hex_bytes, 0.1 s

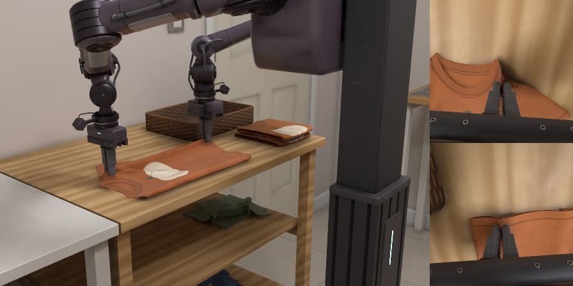R -30 480 1655, 3 100 -3, 76 -4 -65, 4. L -282 482 1365, 3 100 -2, -75 3 66, 4. Base. Camera 1341, 0 29 96, 100 1 0

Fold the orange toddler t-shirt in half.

7FE8107B07E68057FFF188057FA7B1825802800F25800800800
